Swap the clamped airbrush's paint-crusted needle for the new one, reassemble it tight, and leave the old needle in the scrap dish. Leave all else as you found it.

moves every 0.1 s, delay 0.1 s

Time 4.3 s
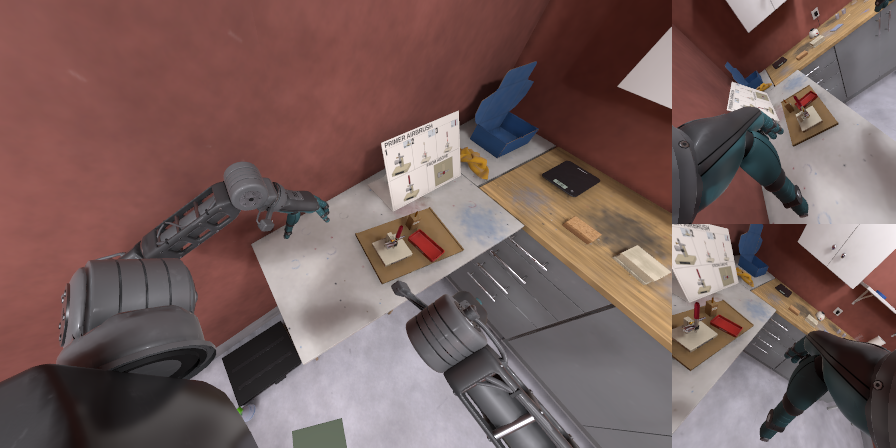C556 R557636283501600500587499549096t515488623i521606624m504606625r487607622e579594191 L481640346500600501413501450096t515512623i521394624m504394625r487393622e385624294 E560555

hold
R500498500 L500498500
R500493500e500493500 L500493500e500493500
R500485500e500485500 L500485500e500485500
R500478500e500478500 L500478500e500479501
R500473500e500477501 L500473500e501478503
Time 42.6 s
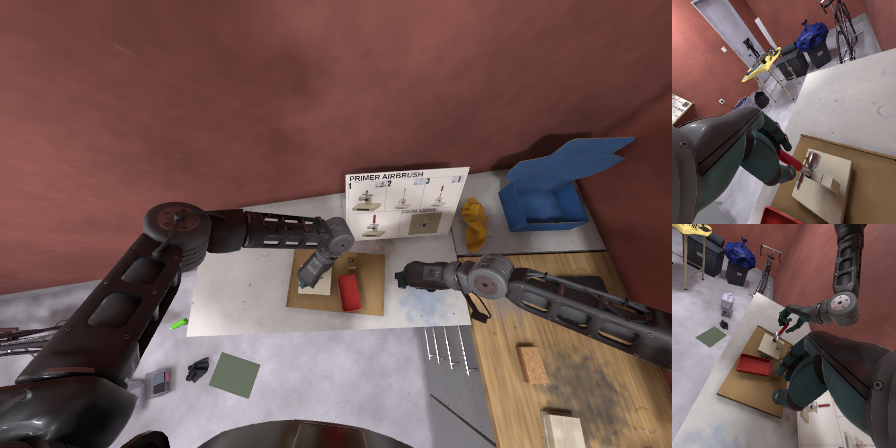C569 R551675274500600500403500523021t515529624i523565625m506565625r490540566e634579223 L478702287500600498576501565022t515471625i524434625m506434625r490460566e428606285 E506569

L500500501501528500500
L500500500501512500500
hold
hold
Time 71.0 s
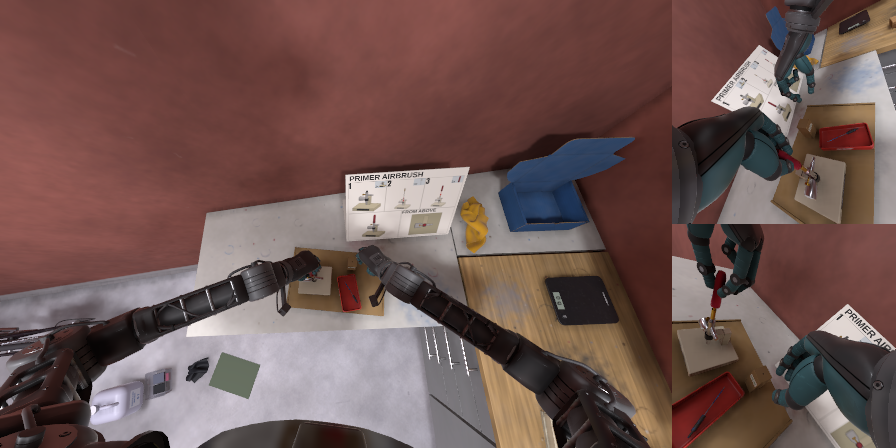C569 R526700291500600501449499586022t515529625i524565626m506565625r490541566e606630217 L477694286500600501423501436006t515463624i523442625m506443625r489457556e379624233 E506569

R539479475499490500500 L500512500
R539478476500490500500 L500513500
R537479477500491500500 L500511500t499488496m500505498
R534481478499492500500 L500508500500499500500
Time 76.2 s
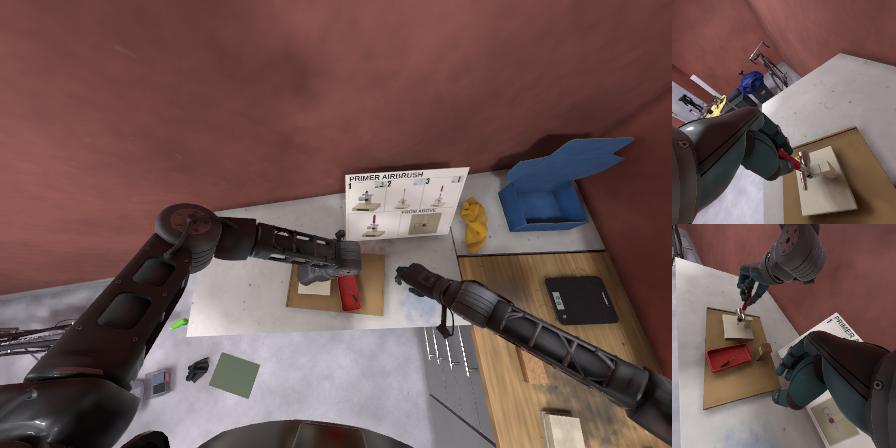C569 R552686275500600501431500572022t515529625i524565626m506565625r490541566e632599206 L478703287499600499598501519005t515463624i523442625m506444624r489457556e432606284 E506569

Lt500496499i500502500m500501500
L499502500500493500500t500501500i500499500m500499500
L500502500500480500500t500503500i500497500m500497500
L500502500500462500500t500505500i500495500m500495500
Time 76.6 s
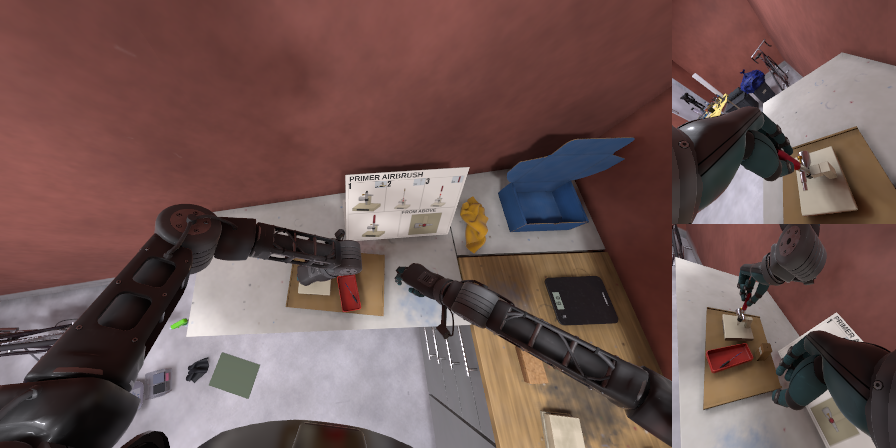C569 R552686275500600501431500572022t515529625i524565626m506565625r490541566e632599206 L478703287499600499597501524008t515465625i523441625m505443625r489457556e432607284 E506569

L500501500500448500500t500507500i500492500m500492500r500502504e485511493
L499500500500440501500r500501505
L499500501500438501500t500503500i500498500m501497501r501501505
L499500500499438500500r501501505e463509488
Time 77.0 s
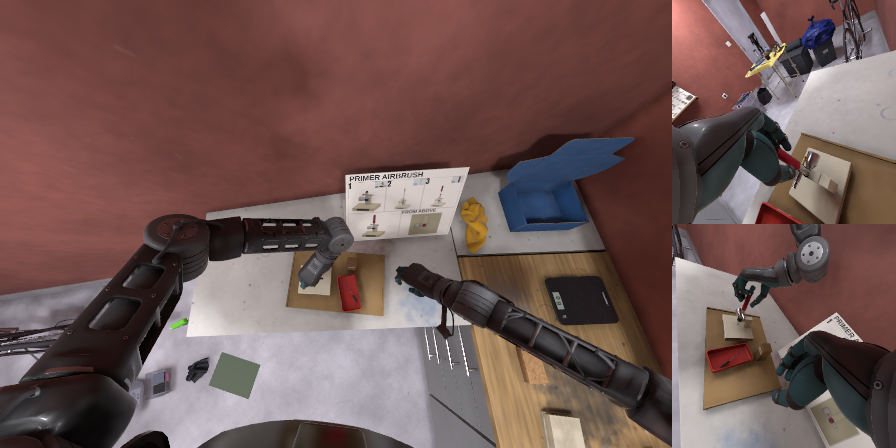C569 R552686275500600501431500572022t515529625i524565626m506565625r490541566e632599205 L478703287499600500556501583023t515472625i523433625m506435625r489458560e426611281 E506569

L499500500499438500500r500501505
L499499500500438500500r500501504
L499500499500438500500e449503476
L499500498500438500500
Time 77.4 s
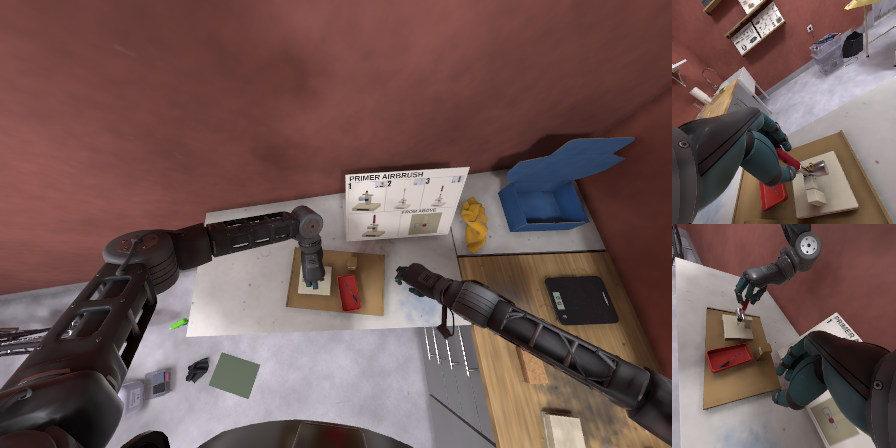C569 R552686275500600501431500572022t515529625i524565626m506565625r490541566e632599205 L478703287500600499473500596023t515472625i523434625m506435626r490459565e410614275 E506569

L500500499500439500500
L500500498500443499500e456496471
L500499498500447499500
L500499498500452500500e470498473
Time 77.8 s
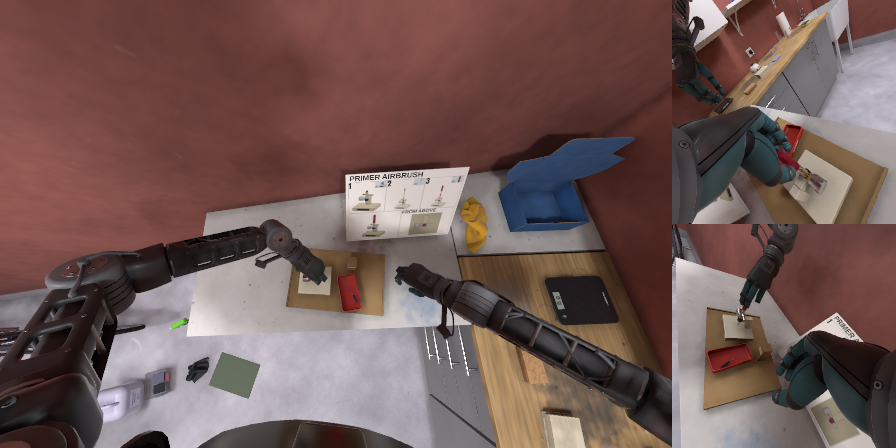C569 R552686275500600501431500572022t515529625i524565626m506565625r490541566e632599206 L477704287500600500411500545023t515472625i523434625m506435626r490460566e391614264 E506569

L502499497500457500500e477510465
L502499498501460499500e484520456
L501499499501461499500e489523453
L501499499501460500500
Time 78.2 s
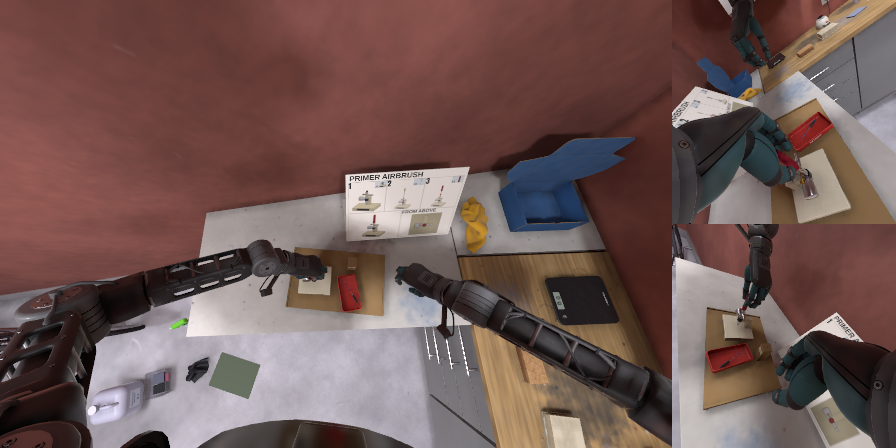C569 R552686275500600501431500572022t515529625i524565626m506565625r490541566e632599205 L477703286500600499401500485023t515472625i523434625m506435626r490460566e381617251 E506569

L502499500501460500500
L502499500501458500500
L501499501501452501500
L501499501501446501500
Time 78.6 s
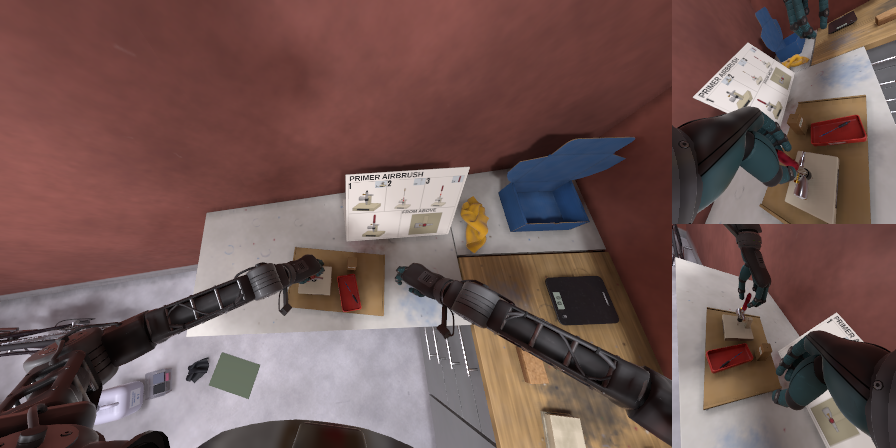C569 R552686275500600501431500572022t515529625i524565626m506565625r490541566e632599205 L477703286501600500425500434023t515472625i523434625m506435626r490460566e382627232 E506569

L500499500501441501500
L499499500501438502500
L500499501500437502500e580526453
L502499500500438502500e571518482
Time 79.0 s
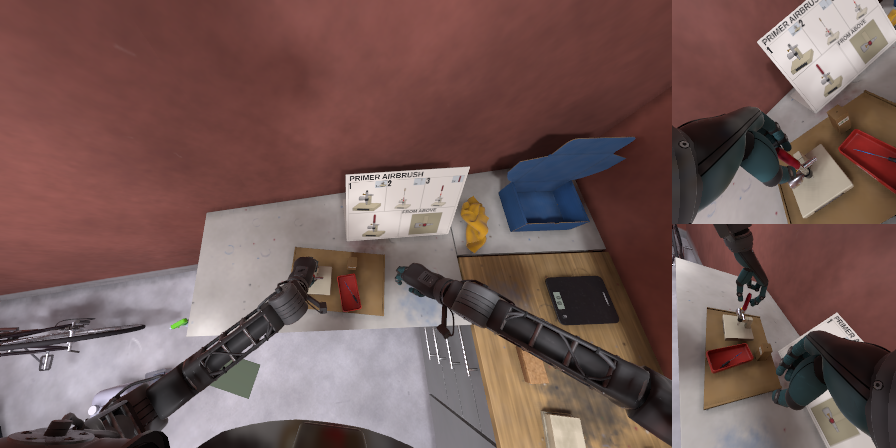C569 R552686275500600501431500572022t515529625i524565626m506565625r490541566e632599206 L478704285501600500497500400023t515472625i523434625m506435626r490460566e402642205 E506569

L502498500500446502500e549512509
L502497501501458502500e530508523
L501498501500476502500
L502499500500491501500
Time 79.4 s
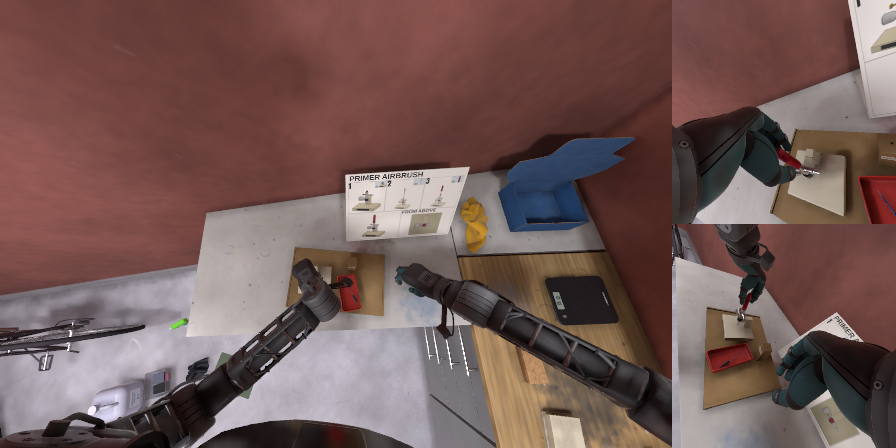C569 R552686275500600501431500572022t515529625i524565626m506565625r490541566e632599206 L478703285500600501561501421023t515472625i523434625m506435626r490460566e423647204 E506569

hold
L500499500
L500499501500499500500t500494500i500504500m500506500
L500500501500493500500e507501503
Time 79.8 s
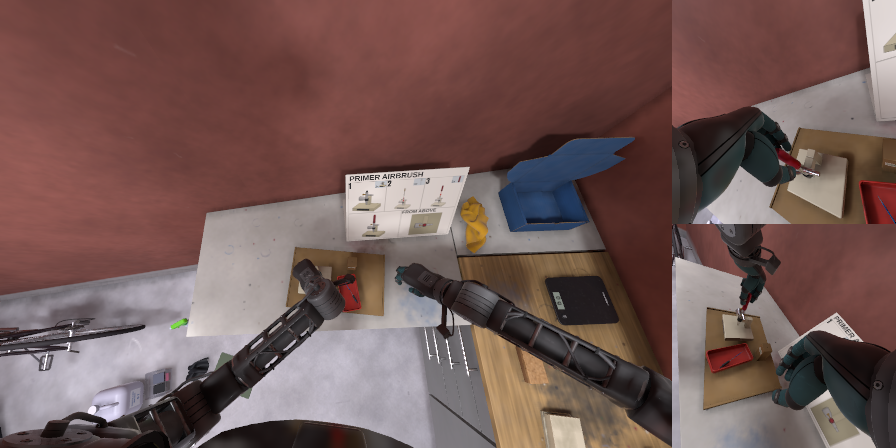C569 R552686275500600501431500572022t515529625i524565626m506565625r490541566e632599205 L478703285499600500564501423022t515472625i523434625m506435626r490460566e425648206 E506569

L501500500500488500500t500494500i500504500m500506500
L501500500500487500500t500495500i500504500m500506500
L500500500500490500500t500495500i500504500m500506500
Li500505500m500501499
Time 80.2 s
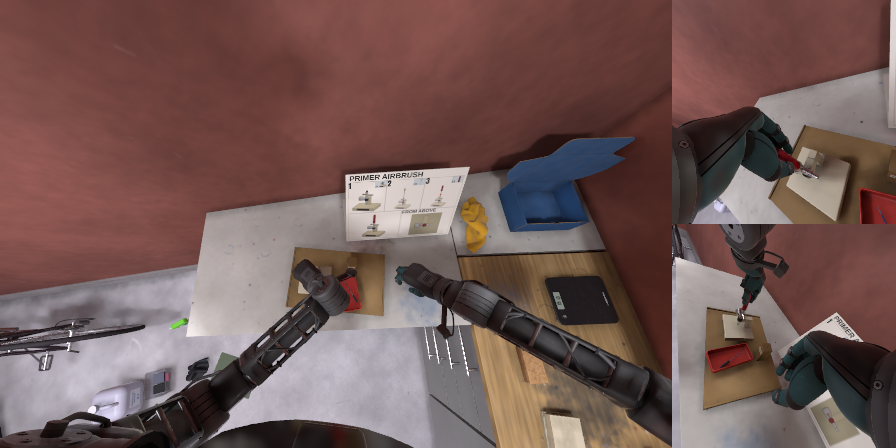C569 R552686275500600501431500572022t515529625i524565626m506565625r490541566e632599205 L478703285500600500575500434009t515465625i523440625m507442626r490460566e429648206 E506569

L500500500500502501500t500497499i500501500m500503499
L500500500500513500500t501492497i500501499m499505497
L500500500500524500500t501488496i499503498m499508497r500500497e465497507
L500500500500539500500m500507497
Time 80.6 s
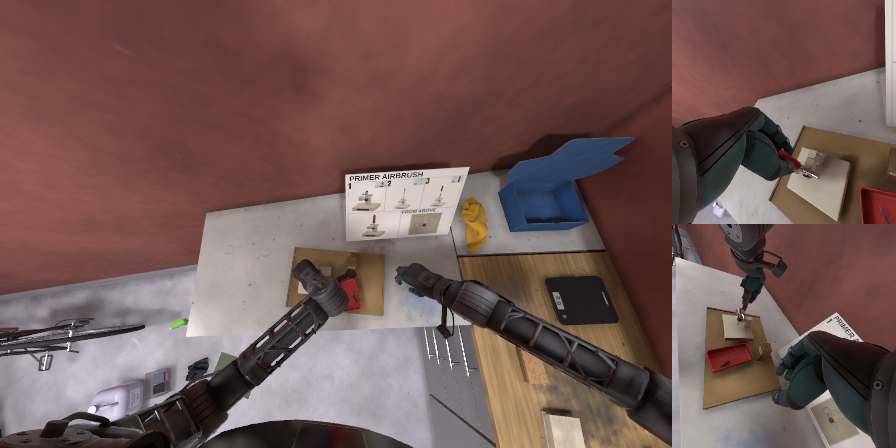C569 R552686275500600501431500572022t515529625i524565626m506565625r490541566e632599205 L478703285499600500569501427007t515464625i524441625m506443626r490460566e429648206 E506569

L500499501501551500500t500491497i499504499m500506498r500500497e434486517
L500499500501557499500t501489497i499504499r500500497
L500499500500558499500t501488496i499505499m499506497
L501499500500558499500t501487495i499505498m500507496r500500497e439468536
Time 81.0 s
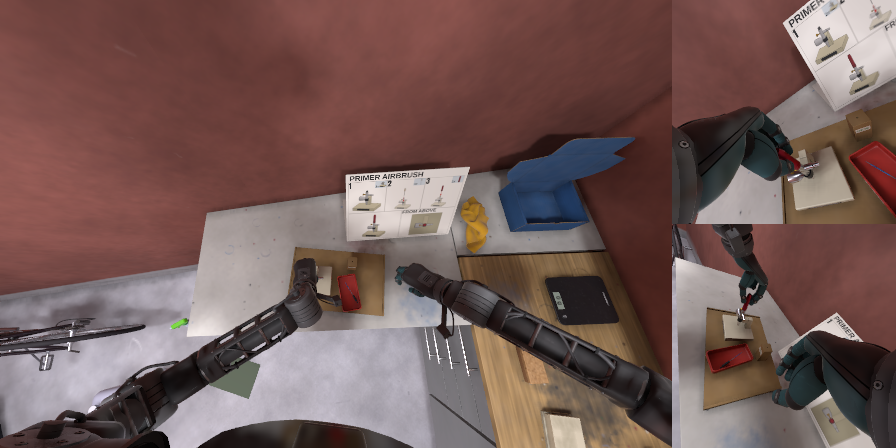C569 R552686275500600501431499572022t515529625i524565626m506565625r490541566e632599205 L478704285499600501505501400006t515464625i523441625m506444626r490460561e405643212 E506569

L501500500500558498500i499506498r500499497
L502500500500557498500t500489496i499505498m500506497
L502500498499554498500t500487496m499507497r500499498
L502500498499548499500
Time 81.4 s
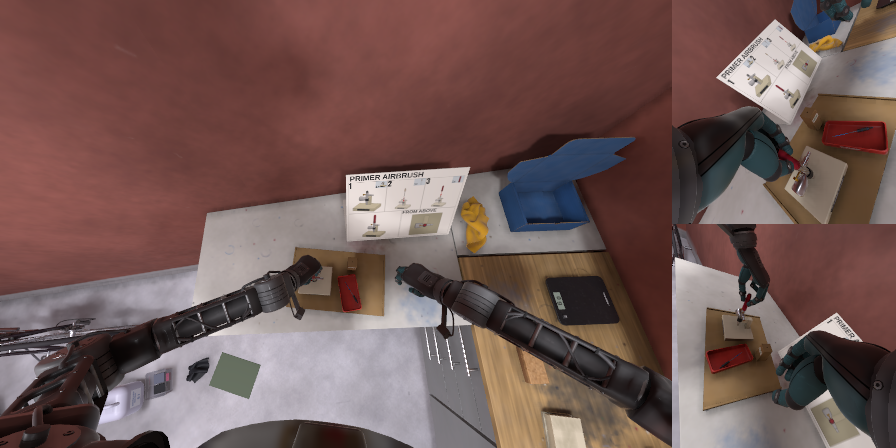C569 R552686275500600501431499572022t515529625i524565626m506565625r490541566e632599205 L477704286499600502432501427006t515464624i523442625m506444626r490459558e384630229 E506569

L501500498499541499500r500499498
L501500498499537499500
L501500498499535499500
L501501498499535499500
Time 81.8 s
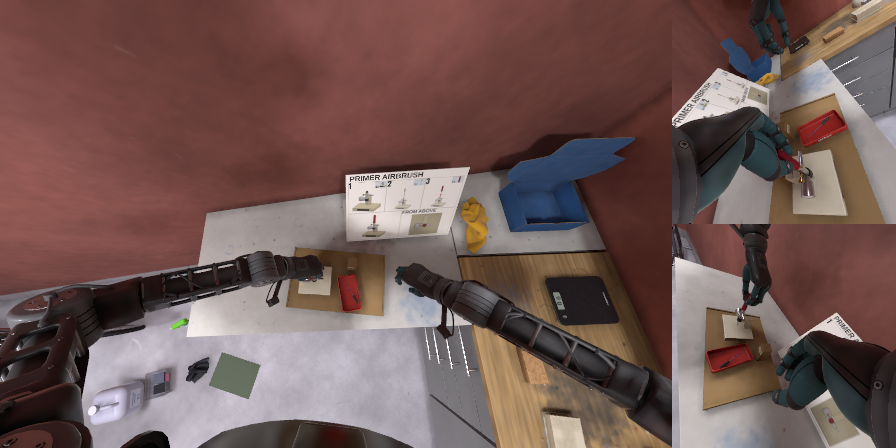C569 R552686275500600501431499572022t515529625i524565626m506565625r490541566e632599205 L477703286500600501403500476006t514464624i523442625m506444626r490458556e380616249 E506569

L501501499499534500500
L500501499499536500500
L501500499500542499500
L501500499500548499500
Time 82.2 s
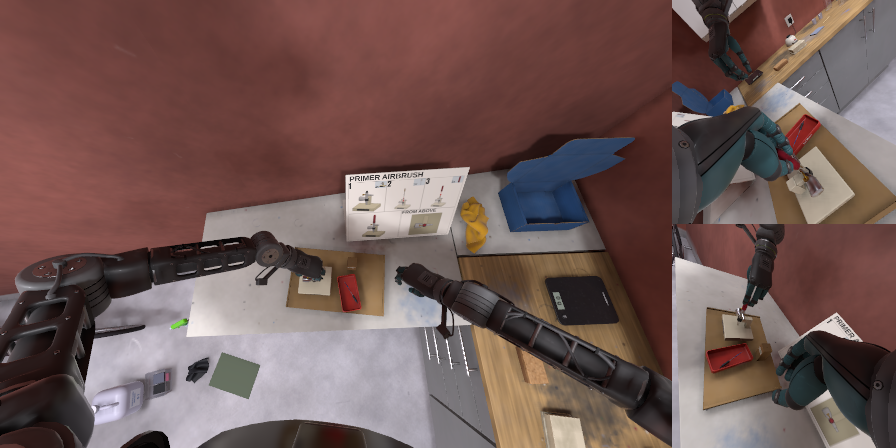C569 R552686275500600501431500572022t515529625i524565626m506565625r490541566e632599205 L477703287500600501403500525006t514464624i523442625m506444626r490458556e385609263 E506569

L501500499500553499500
L501501499499556500500e543504527
L501501500499558500500
L501501500500558500500
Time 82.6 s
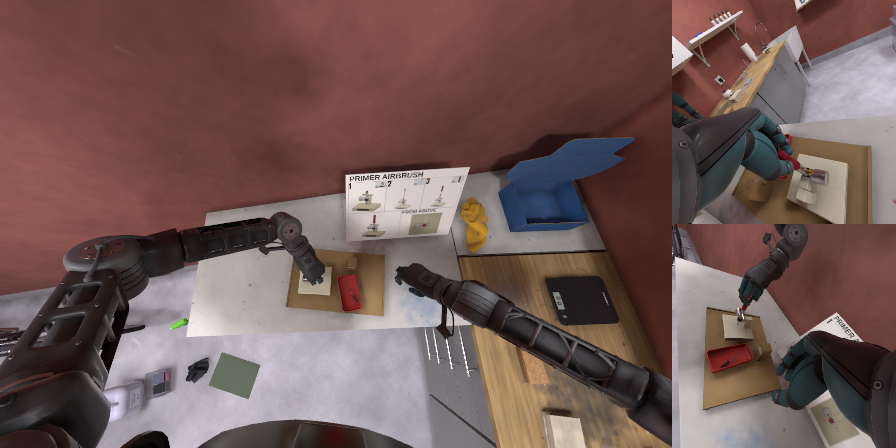C569 R552686275500600501431500572022t515529625i524565626m506565625r490541566e632599205 L477703287501600500445501584006t514464624i523442625m506444626r490458556e398611271 E506569

L501501499500558500500e549497521
L501501499501558500500
L501501499501558500500
L501501499501558500500e539492511
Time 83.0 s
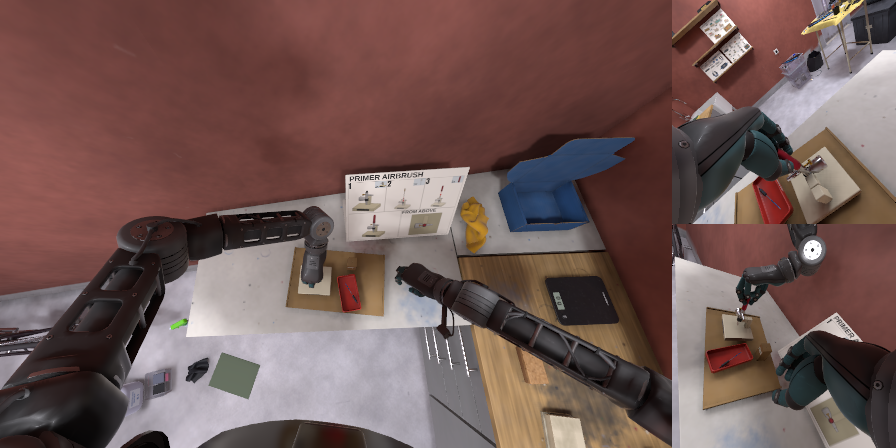C569 R552686275500600501431500572022t515529625i524565626m506565625r490541566e632599205 L478703287501600499523500597006t515464624i523442625m506444626r490458556e417610280 E506569

L501501499501558500500
L501501499501558500500
L500501499501553500500
L500501499501546500500e517489507
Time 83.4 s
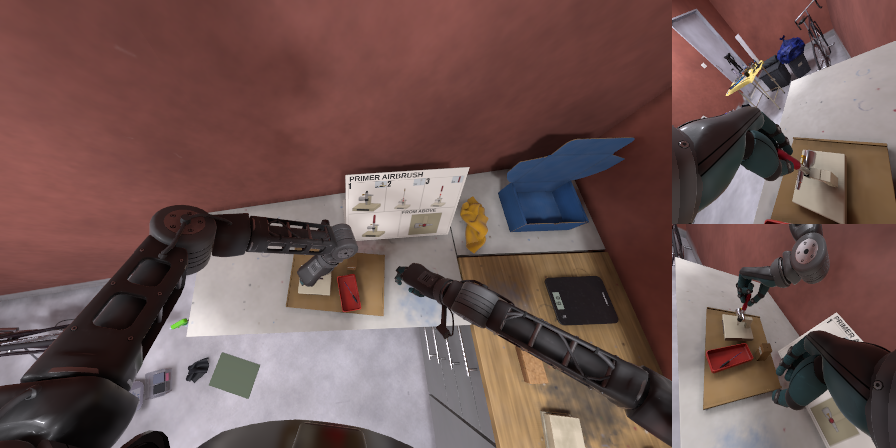C569 R552686275500600501431500572022t515529625i524565626m506565625r490541566e632599206 L478703287500600499586500550006t515464624i523442625m506444625r490458556e430607284 E506569

L500501500500529500500
L500501500
hold
hold
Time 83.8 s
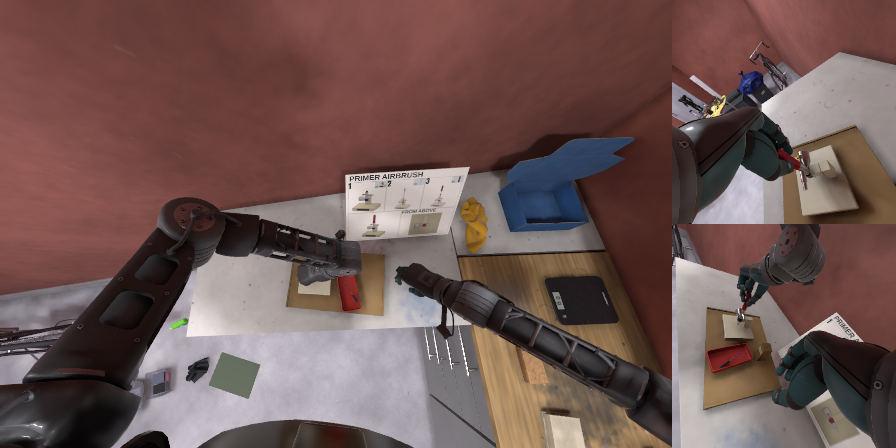C569 R552686275500600501431500572022t515529625i524565626m506565625r490541566e632599206 L479703287500600499598501518006t515464624i523442625m506444626r490458556e434604286 E506569

L500501500501501500500t500493498i500503499m500503499
Lt500499500i500501500m500501500
L500501500500493500500t500502500i500498500m500498500
L500501501500480500500t500504500i500496500m500496500
L500501501500462500500t500507499i500492500m500490499r500501502
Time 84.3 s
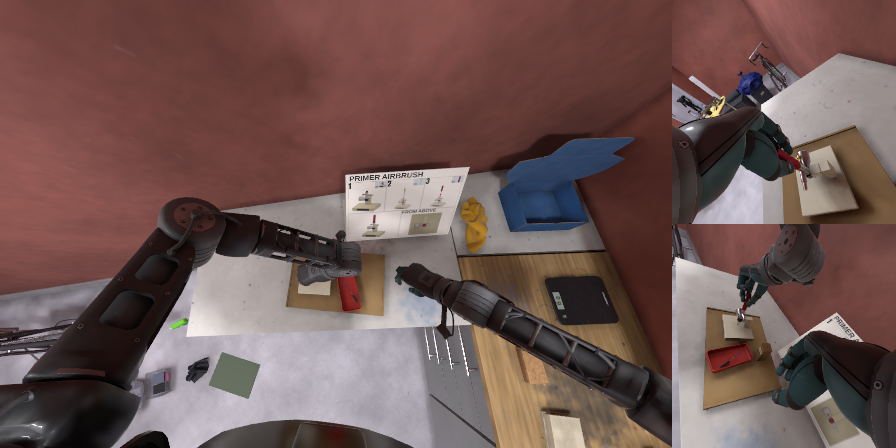C569 R552686275500600501431500572022t515529625i524565626m506565625r490541566e632599206 L479703287499600499598501520008t515465625i524441625m506443626r490458556e434604286 E506569

L500500501500447501500i500492500m500490499r500501505
L500500501500440501500t500504500i500498501m500495500r500501506e475511492
L499500500500438501500m501499500r500501506
L499500500500438500500i500502500m501501500r500501505e461507490
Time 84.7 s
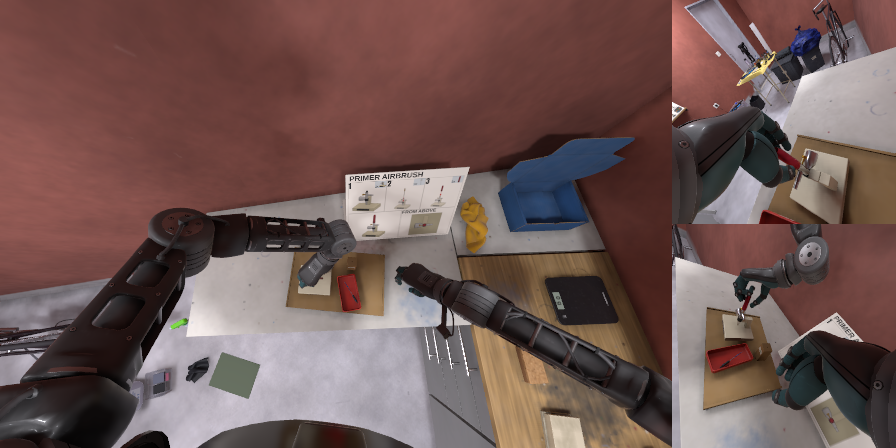C569 R552686275500600501431500572022t515529625i524565626m506565625r490541566e632599205 L478704287500600499565501576023t515472624i524433625m506433625r490459560e428609283 E506569

L499500500499438500500
L499499500500438500500r500500502
L499499499500438500500e448502478
L499499498500438500500
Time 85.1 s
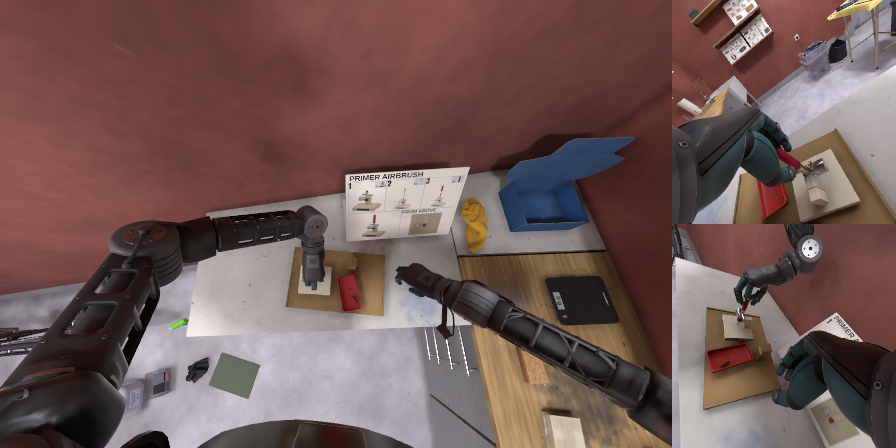C569 R552686275500600501431500572022t515529625i524565626m506565625r490541566e632599205 L478703287500600499483501599023t515472624i524435625m507434625r490460565e411611277 E506569

L500500499500439500500
L499500498500443499500e456496473
L500500498500449499500
L500499499500454499500e471499475
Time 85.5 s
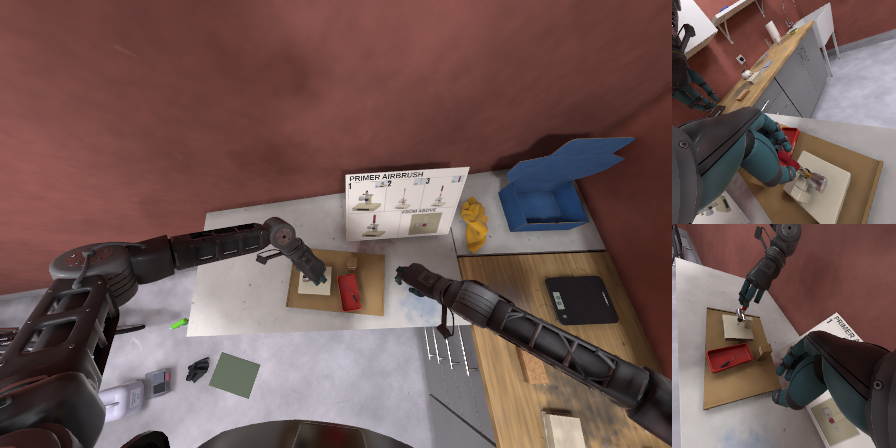C569 R552686275500600501431500572022t515529625i524565626m506565625r490541566e632599206 L477704287500600500415500553023t515472624i524435625m507434625r490460566e391611267 E506569

L501499498500460500500e478507472
L501499498501465500500
L502499499501467500500
L502499499501465499500
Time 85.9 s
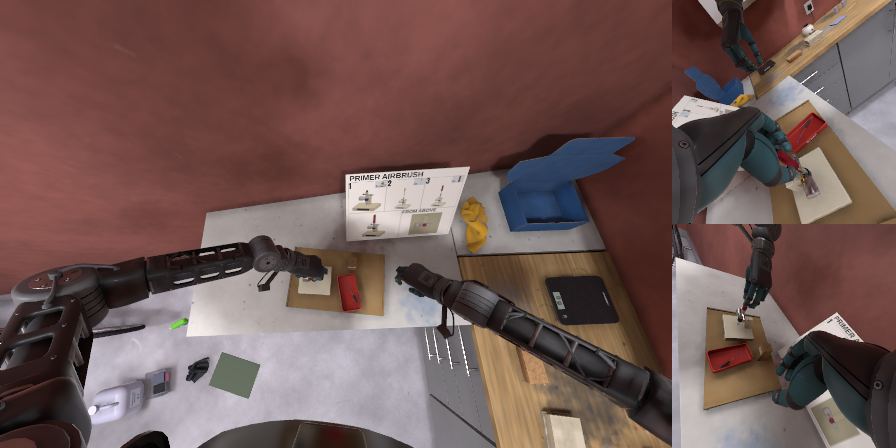C569 R552686275500600501431500572022t515529625i524565626m506565625r490541566e632599206 L477703286500600500400500497023t515472624i524435625m507434625r490460566e382612257 E506569

L501500498500463500500
L501500499500462500500
L502499500500458500500
L501499500500450501500
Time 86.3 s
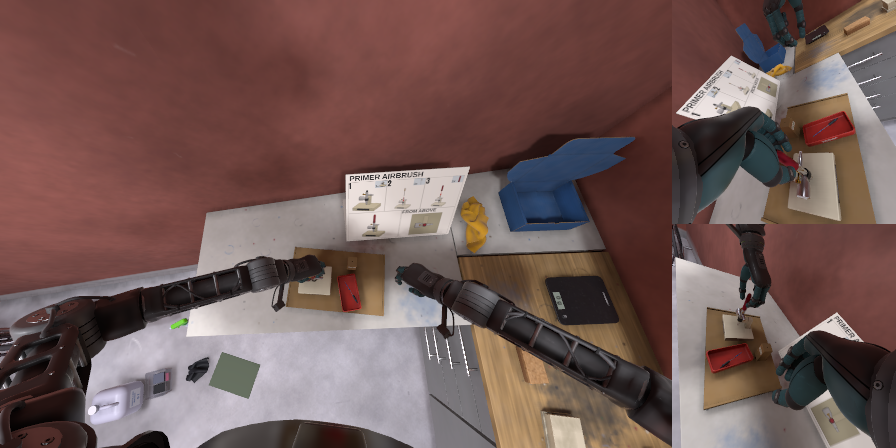C569 R552686275500600501431500572022t515529625i524565626m506565625r490541566e632599206 L478703286500600500414500450023t515472624i524435625m507434625r490460566e380621242 E506569

L500500500500443501500
L500500501501438501500
L500500501501437501500
L501500500500437501500e570532461
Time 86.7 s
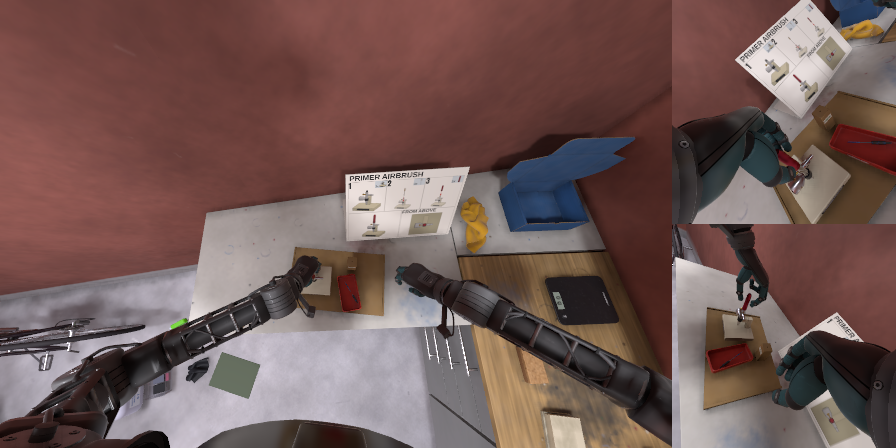C569 R552686275500600501431500572022t515529625i524565626m506565625r490541566e632599206 L478703286500600500471500404023t515472624i524435625m507434625r490460566e392636219 E506569

L501500499499440501500
L501499499499449502500e560515491
L502500498499463502500e539508506
L502499500500481502500
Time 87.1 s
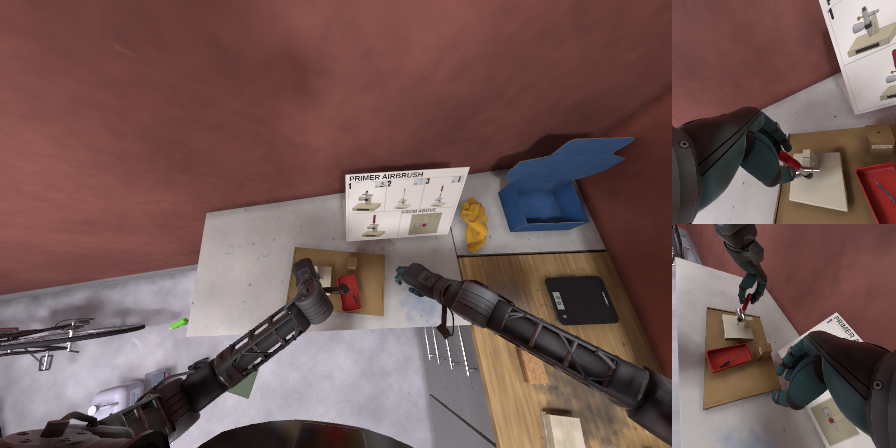C569 R552686275500600501431500572022t515529625i524565626m506565625r490541566e632599206 L478704285500600500550500413023t515472624i524435625m507434625r490460566e418647207 E506569

hold
hold
L500500500500500500500
hold
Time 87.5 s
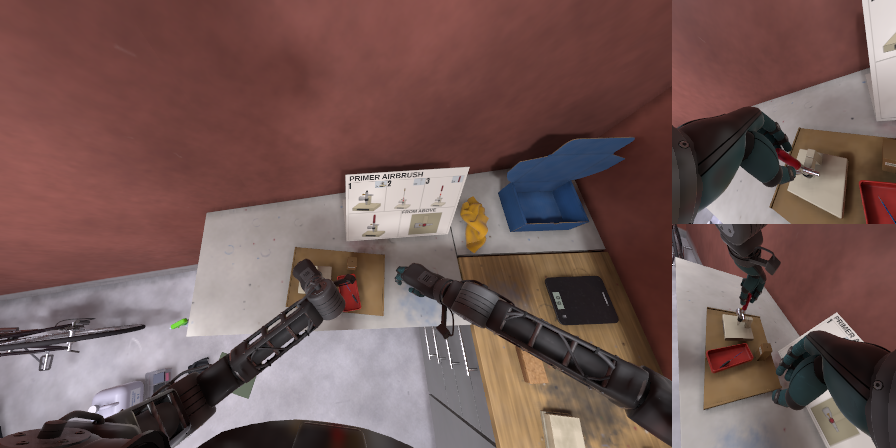C569 R552686275500600501431500572022t515529625i524565626m506565625r490541566e632599206 L478703285499600501564501423023t515472624i524435625m507434625r490460566e422648209 E506569

hold
L500500500500493500500t500495500i500504500m500505500
L500500501499487500500
L501500500499487500500t500495500i500505500m500505500
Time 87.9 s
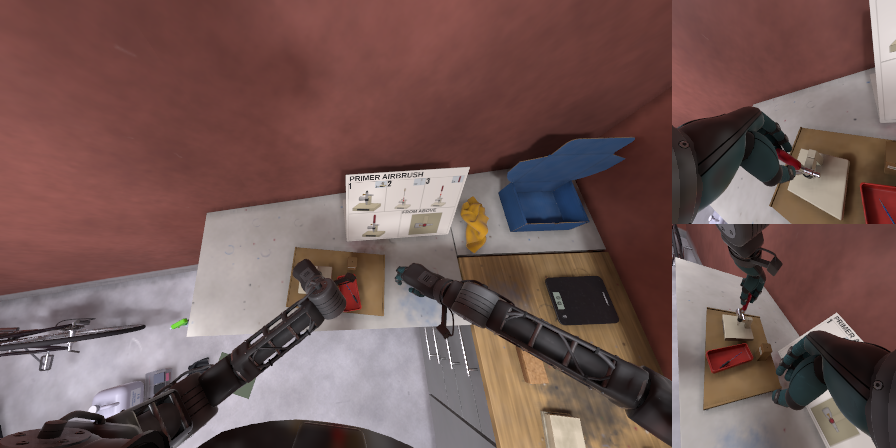C569 R552686275500600501431500572022t515529625i524565626m506565625r490541566e632599205 L478704285499600501569501427018t515470624i524437625m507437625r490460566e423648209 E506569

L501500500500490500500t500495500i500505500m500505500
Lt500496500i500505500m500505500
L500500500500502500500t500495500i500503500m500505500
L500500500500513500500t500497499m500501499
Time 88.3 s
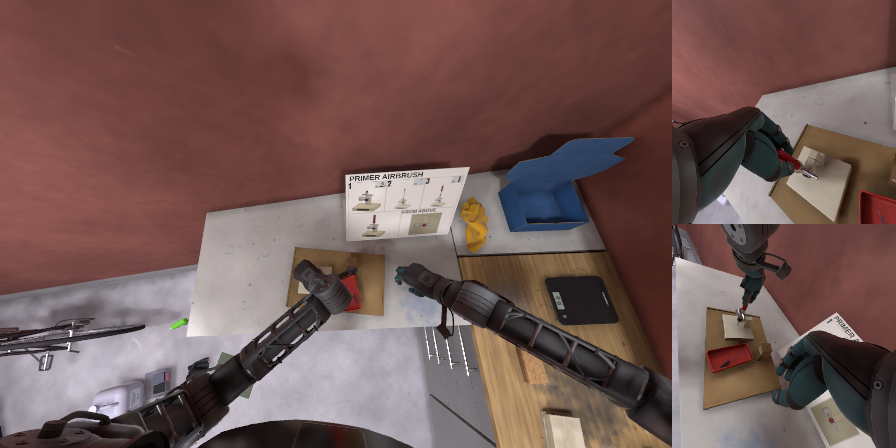C569 R552686275500600501431500572022t515529625i524565626m506565625r490541566e632599206 L478703285499600500576501435009t515466625i524441626m507442626r490460566e429648209 E506569

L500500500500524500500t501492497i499504498m499503498r500500498e469497505
L500501500501539500500t501487495i499506497m499505497r500500497
L500500500501551499500r500500497
L499500500500557499500t502490497i499504499r500500497e432478520
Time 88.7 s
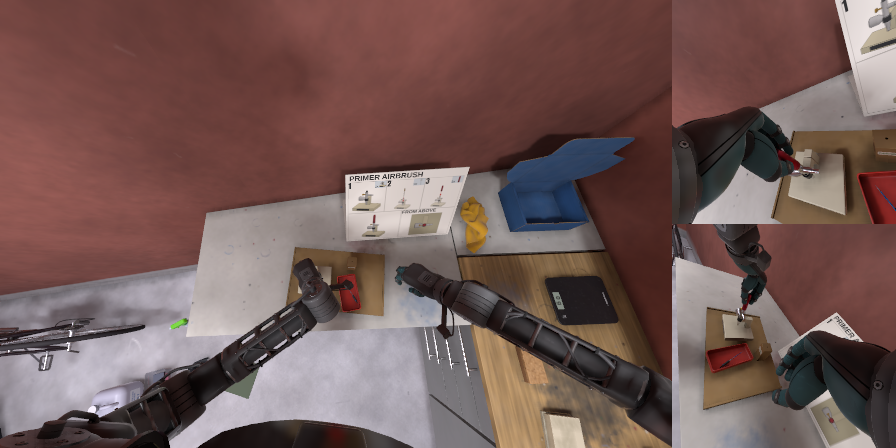C569 R552686275500600501431500572022t515529625i524565626m506565625r490541566e632599205 L478704285499600501544501410006t515464624i524443625m506443625r490459563e417647210 E506569

L500499500500558499500t502489497i498505499r500500497
L500499500501558499500i498506498r500500497
L500500500501558498500r500500497e449463543
L501500500500557499500r500499497
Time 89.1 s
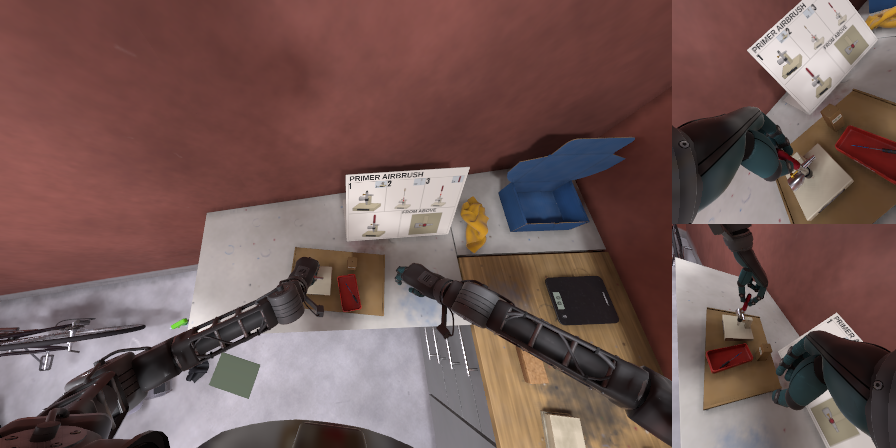C569 R552686275500600501431499572022t515529625i524565626m506565625r490541566e632599205 L478704285499600501466501406006t515463624i523442625m506443625r490459560e392637220 E506569

L501500499499554499500
L502500499499548499500
L501500499499542498500r500499499
L501500499499538498500
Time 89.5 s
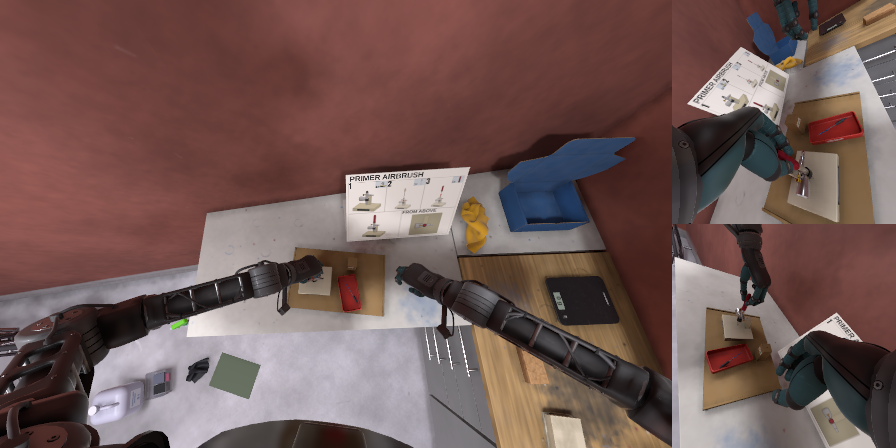C569 R552686275500600501431499572022t515529625i524565626m506565625r490541566e632599205 L477704286499600501412500452006t514464624i523443625m506443625r490458557e380621241 E506569

L501501499499535499500
L501501499500534500500
L501501499500533500500
L501501499499535500500
